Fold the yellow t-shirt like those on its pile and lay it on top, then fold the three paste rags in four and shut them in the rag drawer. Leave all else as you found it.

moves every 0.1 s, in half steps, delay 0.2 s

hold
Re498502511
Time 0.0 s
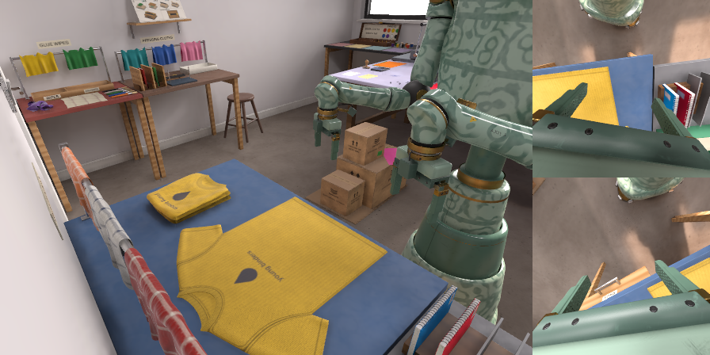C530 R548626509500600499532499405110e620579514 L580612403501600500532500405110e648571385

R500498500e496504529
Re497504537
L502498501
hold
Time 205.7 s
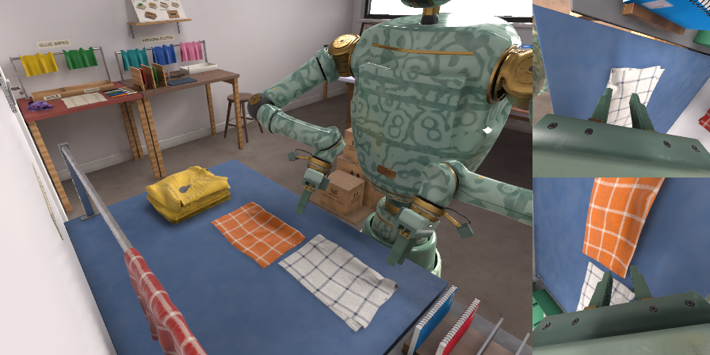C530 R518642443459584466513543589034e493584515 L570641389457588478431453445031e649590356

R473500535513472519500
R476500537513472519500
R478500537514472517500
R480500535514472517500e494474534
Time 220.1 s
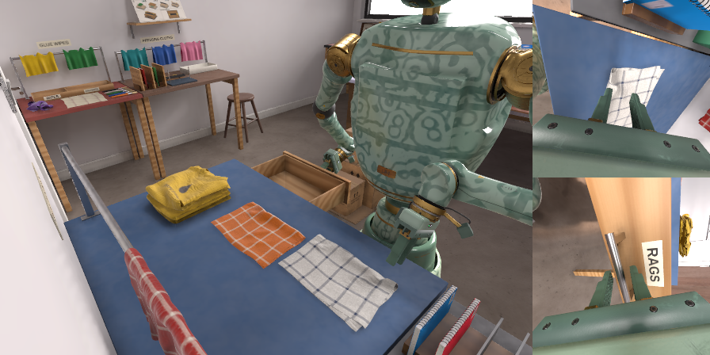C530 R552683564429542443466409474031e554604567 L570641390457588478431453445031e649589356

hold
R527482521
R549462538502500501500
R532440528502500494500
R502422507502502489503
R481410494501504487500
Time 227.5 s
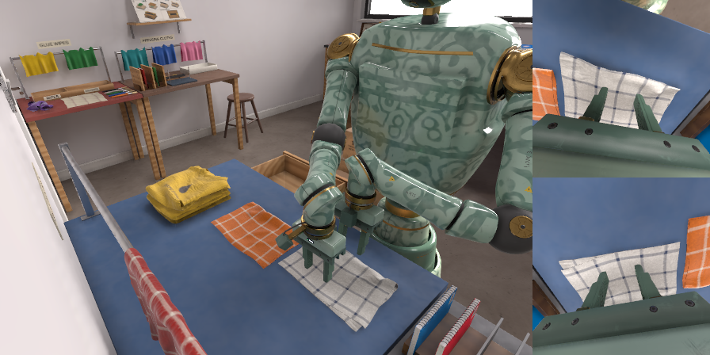C530 R526646385505600505433500574046e540590453 L549646406495600495567500425046e613605373

R503534497498500499500e495490496 L503536503
R503530497e498490499 L503534503
R503518500e498498499 L503520503
Re499502502
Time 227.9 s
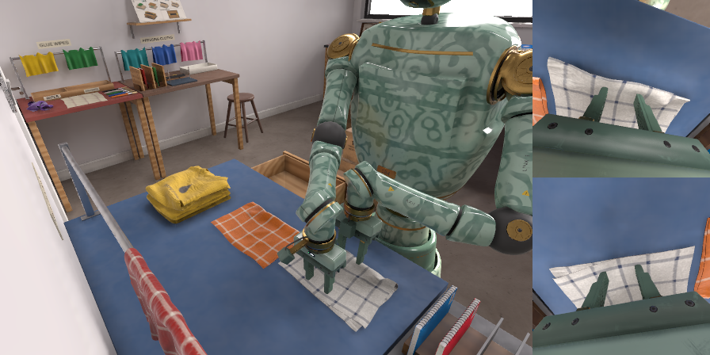C530 R527655385505600505433500574046e539587452 L550655407495600495567500425046e616608376

R500500500
R500500500
hold
L500500500
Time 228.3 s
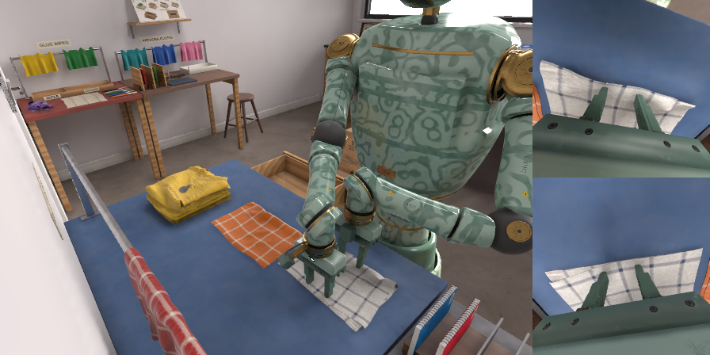C530 R527655384506600505433500574046e539587451 L550656407495600495566500425046e616608376

R502500501 L500502500
R500504503 L500504500
R500506503 L500504500
R502504501 L500504500
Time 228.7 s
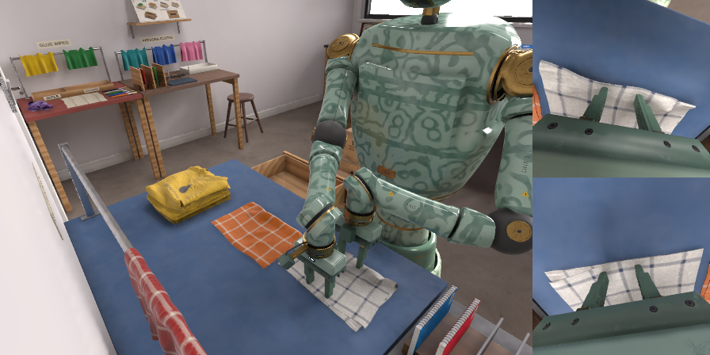C530 R527656385506600504433500574046e539588452 L550657407495600496567500425046e617609377

R500504503 L500504500
L500506500
R502504501500500500500
hold
hold
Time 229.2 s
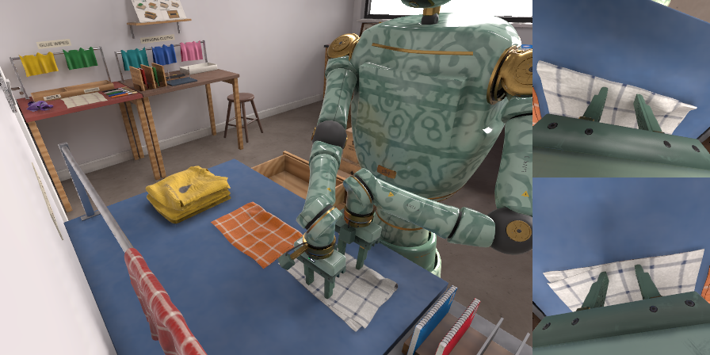C530 R527656385505600504433500574046e539588452 L550657407495600495567500425046e616609377

R500504503500500500493 L500504500500500500493
hold
hold
R500506503
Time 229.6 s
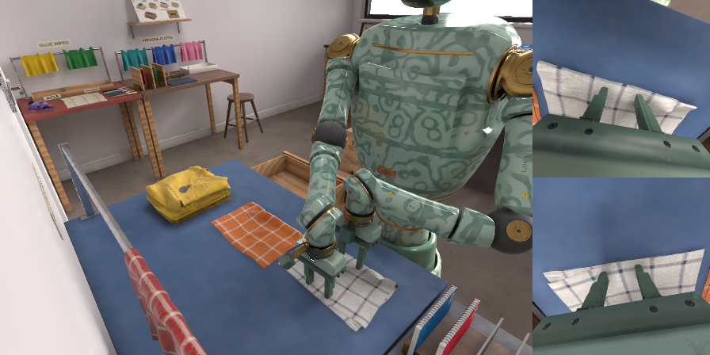C530 R527656385505600504433501574039e539589452 L550657407495600495567500425039e616609377

R500506503501500498493 L502504501500500500493
hold
hold
hold
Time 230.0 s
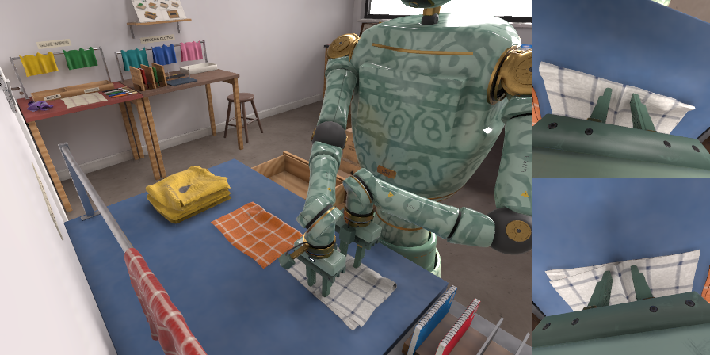C530 R527656385505600504433501574033e539588452 L550657407495600495567500425033e616609377

R502504501500500500493 L500504500500500500492
hold
hold
R500506503
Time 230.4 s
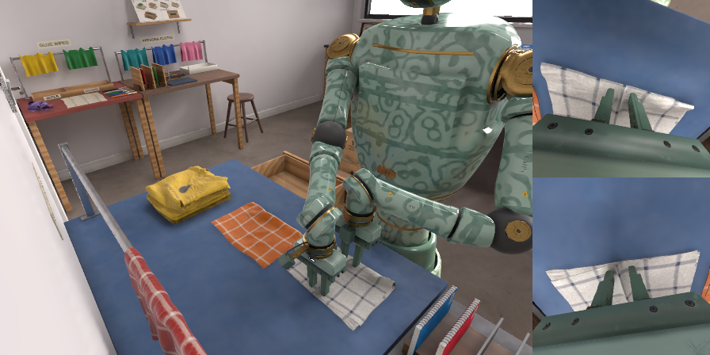C530 R527656385505600504433501574026e539588452 L550657407495600495567500425025e616609377

R500506503501500498493 L500504500500500500493
hold
hold
R502504501
R502504501500500500492 L501504498500500500493
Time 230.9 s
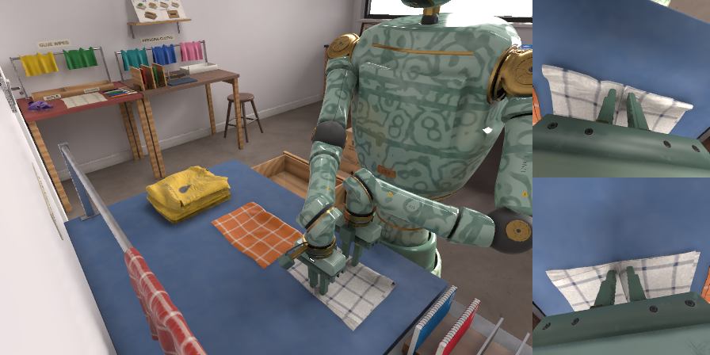C530 R527656385505600504433501574020e539588452 L550657407495600495567500425019e616609377

hold
R500506503
hold
R500506503501500498494 L500504500500500500494
R500506503501500498494 L500504500500500500494
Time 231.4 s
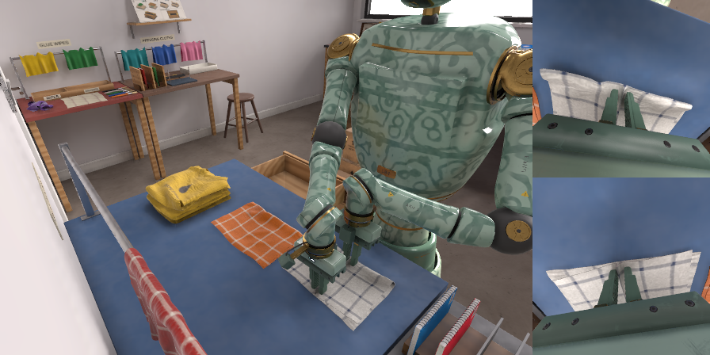C530 R527656385505600504433501574012e539588452 L550657407495600495566500425013e616609377

L500504500500500500495
hold
R500504503
hold
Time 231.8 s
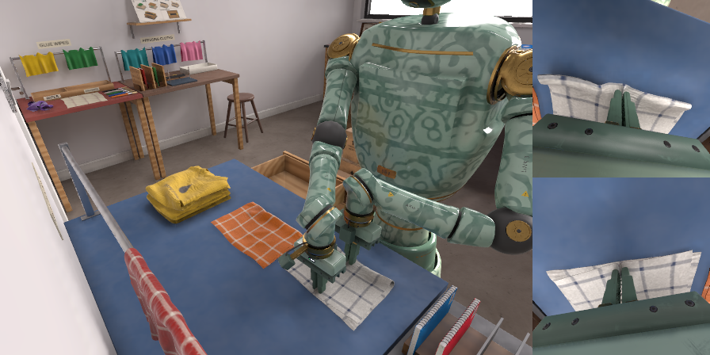C530 R527656385505600504433501574004e539588452 L550657407495600496566500425002e616609377

R500506503
hold
hold
hold
hold
hold
hold
hold
hold
hold
hold
hold
L500506500
hold
L500504500
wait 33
R502500504 L502498501
R502492504 L502490501
R500486503502500501495 L500484500
R502484501 L500482500
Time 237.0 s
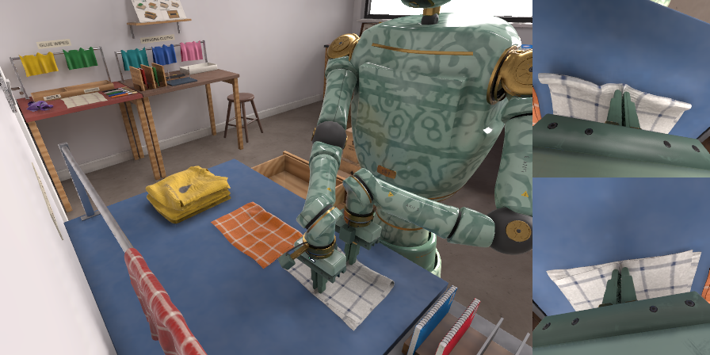C530 R527656385506600504433501574003e539589453 L550656407495600496566500425002e616608376

R502482501e506504502 L500482500
R500482503e506506502 L500482500
R502484501e503504503 L502484501
R502486501e502502501 L502486501
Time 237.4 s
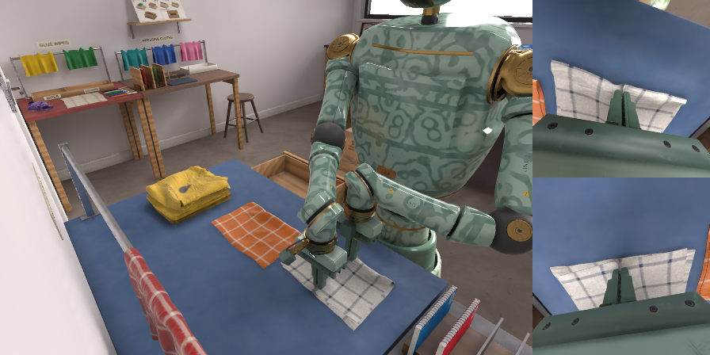C530 R527652385505600504433500574002e539590453 L550652407495600495567500425002e615607375

R502490501 L500490500
R502496501
hold
hold
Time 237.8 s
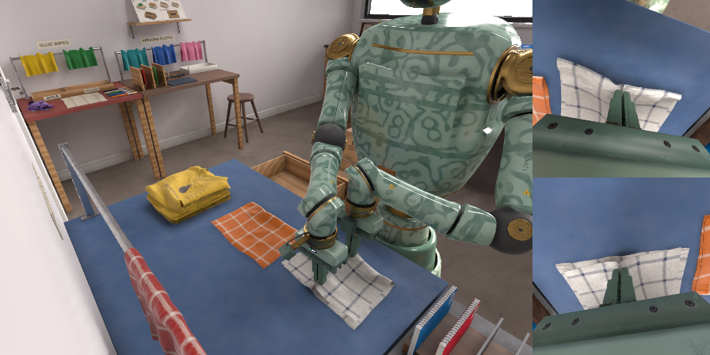C530 R528650385505600505433500574002e540590453 L550650407495600495567500425002e615606374

R509502505
R515504510
R512506511 L502500501
R509510508
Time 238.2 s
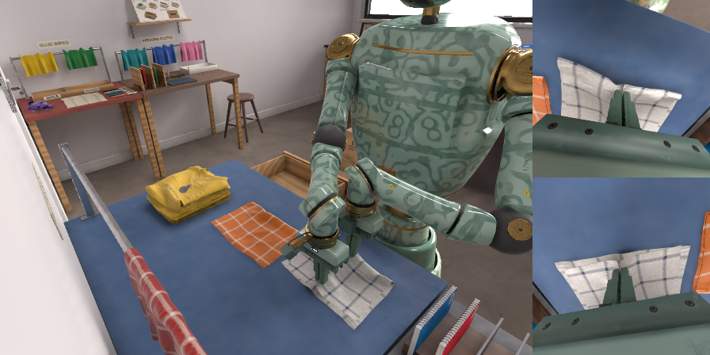C530 R530650387505600504433500574002e540592455 L550650407495600495566500425002e615606374

R506516502
R503518500
R502512501
hold
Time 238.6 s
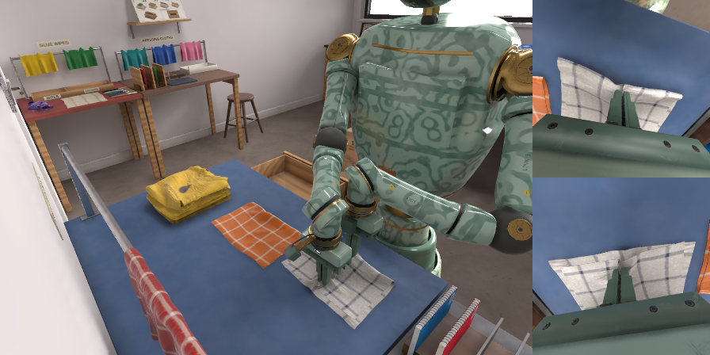C530 R530653387505600505433500574002e541594455 L550650407495600495566500425002e615606374

hold
R500502500500500500531
hold
hold
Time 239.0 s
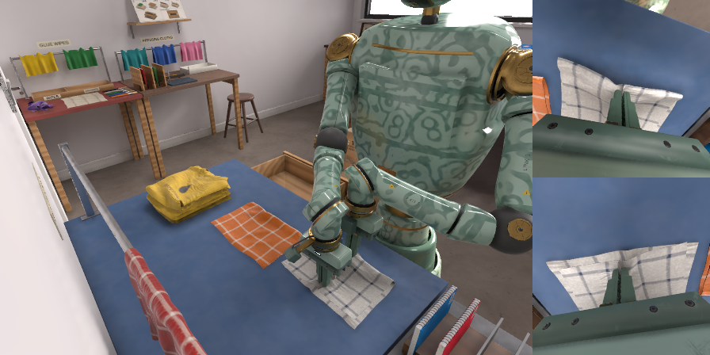C530 R530654387505600504433500574002e542594455 L550650407495600495567500425002e615606374

hold
R502498501
hold
hold
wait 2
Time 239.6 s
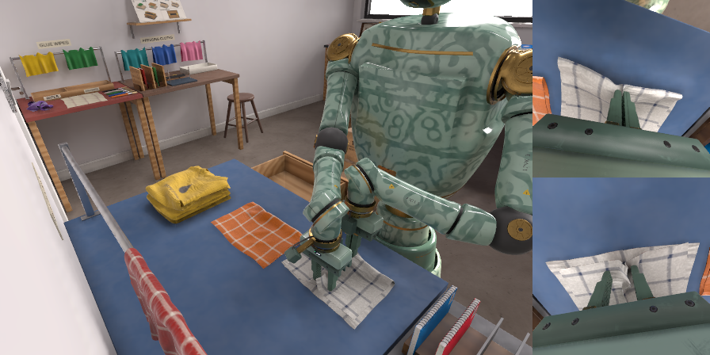C530 R531654387505600505433500574033e542594455 L550650407495600495566500425002e615606374

hold
R499498502
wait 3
R494490495497502503500
R488482487495502503500
R486484485495500506500e490490496
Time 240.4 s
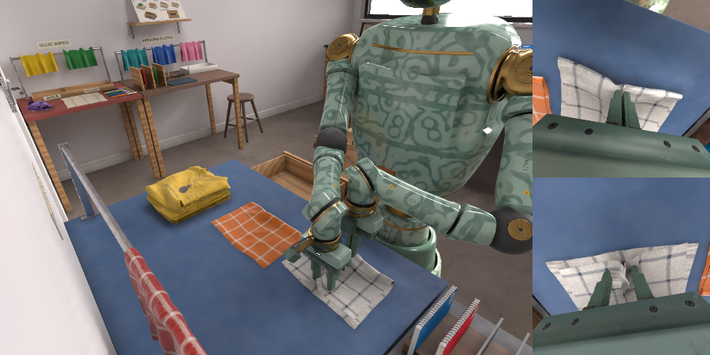C530 R530654387505600504433500574033e541594456 L550650407495600495566500425002e615606374

R485490487495500506500
R482496484495502506500
R483504483495500506500
R486508485496500505500
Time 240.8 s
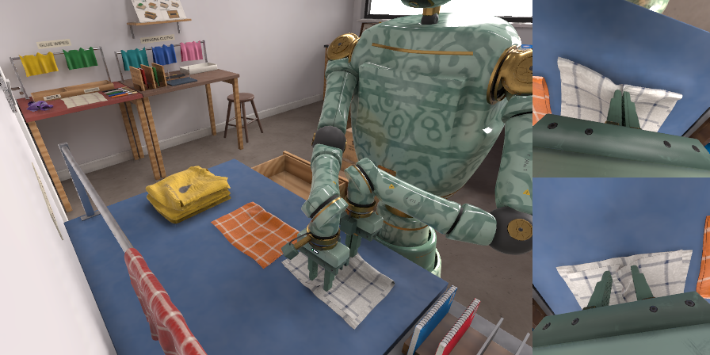C530 R527651384501600500434500575033e540592454 L550650407495600495567500425002e615606374

R488510489496500505500
R494516495e494494498
R498520499e493494499
R499512502e497498500
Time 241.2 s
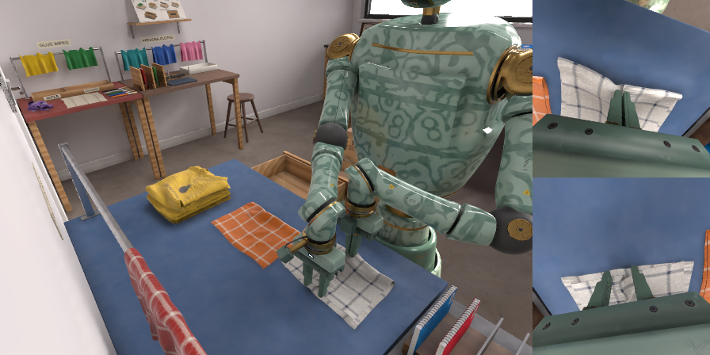C530 R524653381497600497434500575033e540589452 L550650407495600495566500425002e615606374

hold
R502500501
hold
R500500500
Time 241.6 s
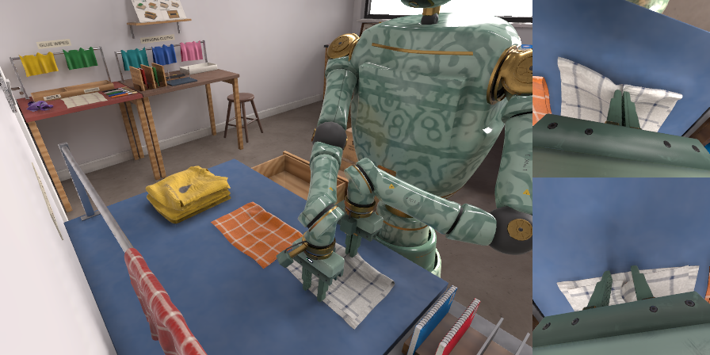C530 R524656381497600497434500575033e540589452 L550650407495600495567500425002e615606374

R497500503
R495498509
hold
hold
hold
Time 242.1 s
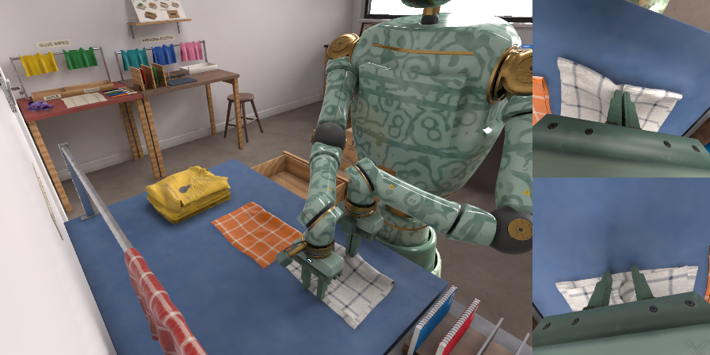C530 R523656382497600497434500575033e539590454 L550650407495600495566500425002e615606374

hold
R499500502
R499502502
R502504501
R503504500
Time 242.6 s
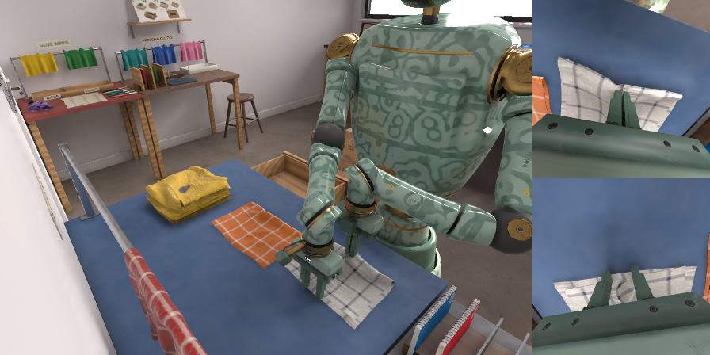C530 R523656382497600497434500575033e539590454 L550650407495600495566500425002e615606374

R500504500
R500502500500500500503
R500502500500500500503
hold
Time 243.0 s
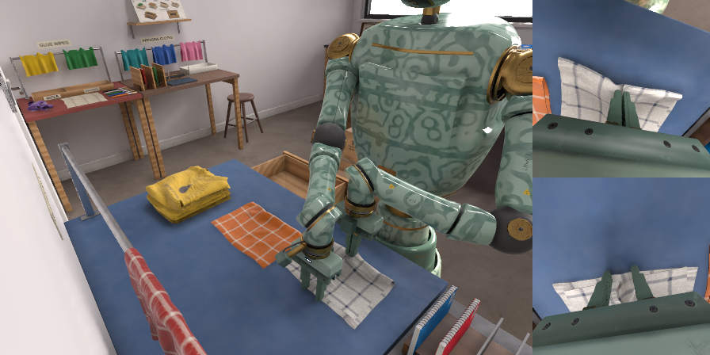C530 R523656382497600497434500575036e539590453 L550650407495600495566500425002e615606374

R500502503499500502497
hold
hold
R500502500
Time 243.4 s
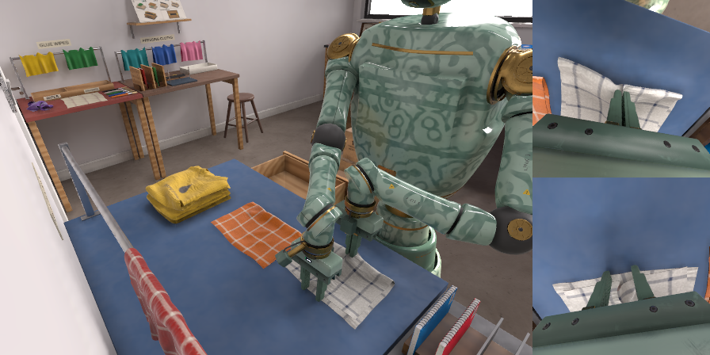C530 R523656382497600497434500575033e539591454 L550650407495600495567500425002e615606374

hold
hold
hold
R500502503500500500494
hold
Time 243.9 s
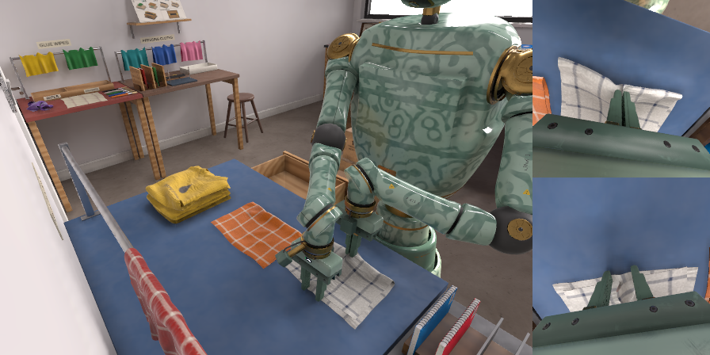C530 R523656382497600497434500575033e539590454 L550650407495600495566500425002e615606374

R500504500
R500504500
R499504502500500500492
hold
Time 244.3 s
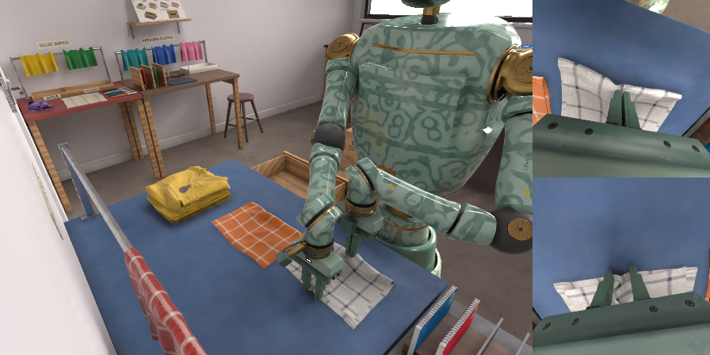C530 R523656382497600497434500575027e539590454 L550650407495600495566500425002e615606374

R500504503
hold
R500504503502500501493
hold
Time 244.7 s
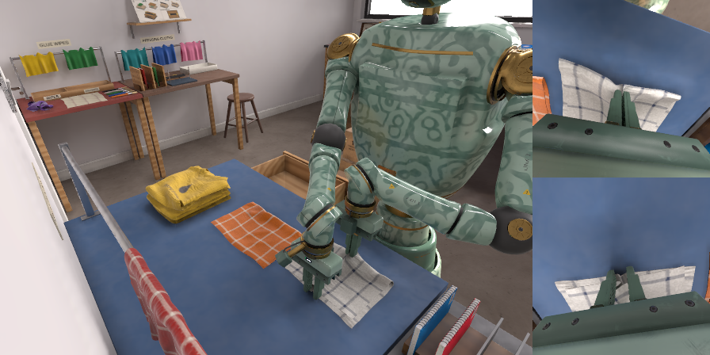C530 R523656382497600497434500575013e539590454 L550650407495600495567500425002e615606374

hold
hold
R499506502500500500494
R499506502500500500494
R500504503
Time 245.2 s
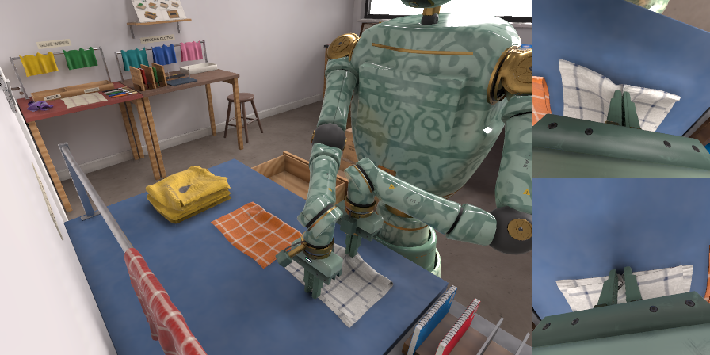C530 R523656382496600497434500575005e539590453 L550650407495600495566500425002e615606374

hold
R500504503500500500495
hold
hold
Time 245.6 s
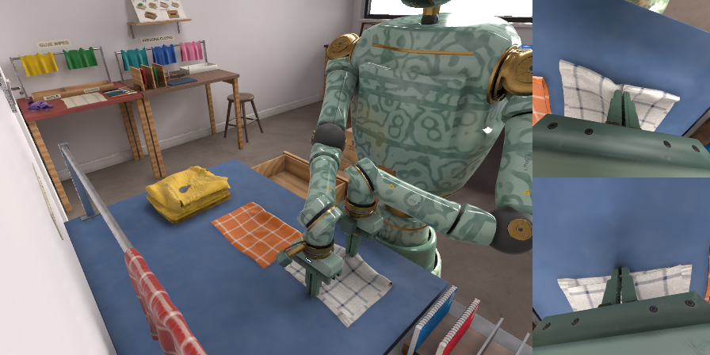C530 R523656382497600497433500575004e539590454 L550650407495600495566500425002e615606374

hold
R500506500
hold
hold
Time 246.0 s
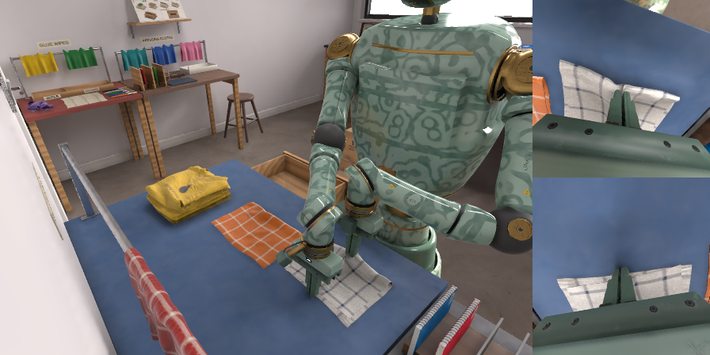C530 R523656382497600497433500575002e539590453 L550650407495600495566500425002e615606374

hold
R502486501 L500496500
R502468501e501512508 L500492500
R500458503 L500488500
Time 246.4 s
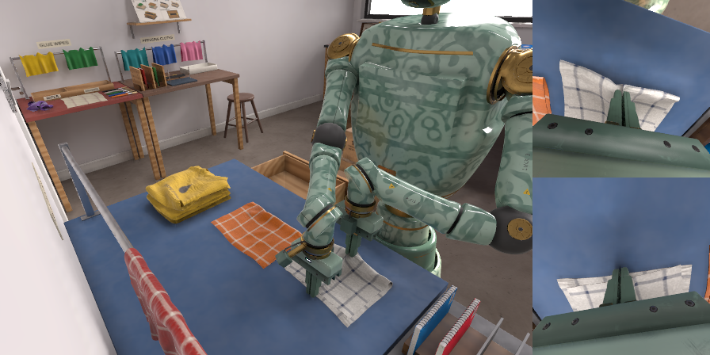C530 R523655382497600497433500575002e539591454 L550650407495600496566500425002e615606374

R502454504 L502484501
R502456504 L500474503
R502456504 L500464503
R500456506 L502456504
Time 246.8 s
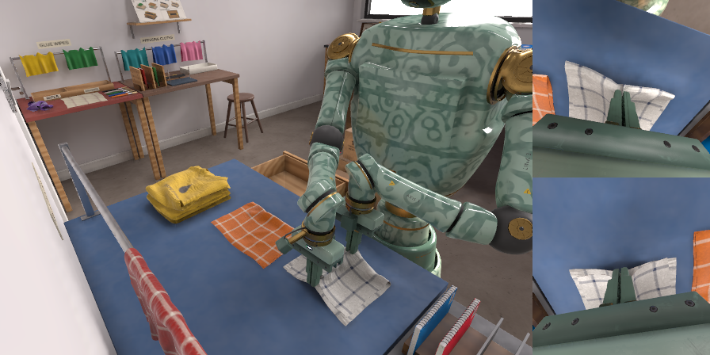C530 R523645383496600497433500575002e538592456 L550645407495600495566500425002e613604373

R501456508 L503452505
R501458508 L503454505e478474483
R502456507501502498500 L502456507e479472484
R502456507 L502458507
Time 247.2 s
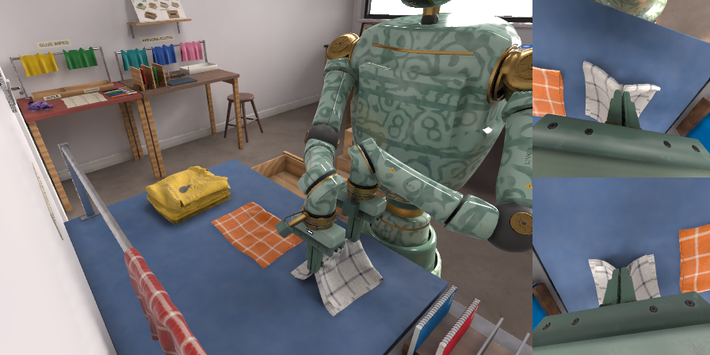C530 R523636384496600497433500575002e534592457 L550636408495600495566500425002e609599369

R502458507 L502458507
R502458507 L503458505e472448471
R502456507 L503456505
R503456508 L503456505
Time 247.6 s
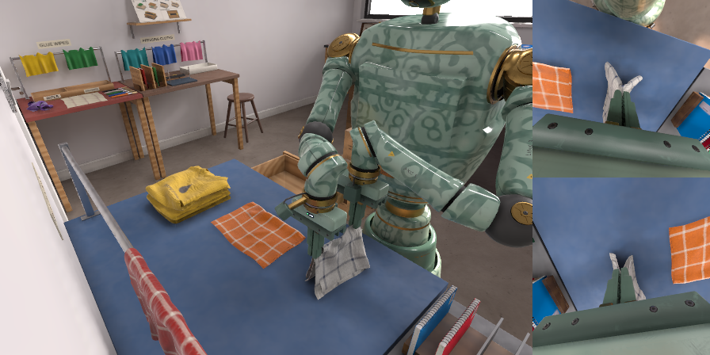C530 R524627385497600497434500575002e530589457 L550627409495600495566500425002e604590363

R503458508 L502460507
R500476506 L502476504
R499492502
L502498501
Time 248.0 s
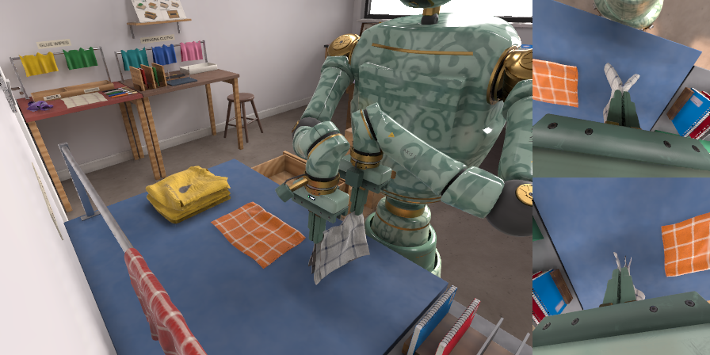C530 R524619387497600497434500575002e526586457 L551619410495600495567500425002e600582360

hold
hold
hold
L500500500
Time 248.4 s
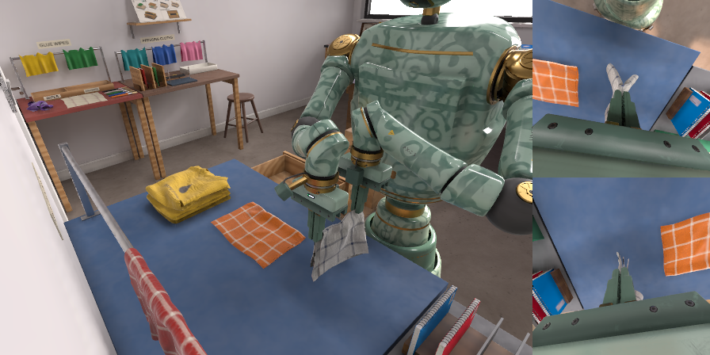C530 R524619387497600497434500575002e526586457 L551619410495600495567500425002e600581360

hold
hold
hold
hold
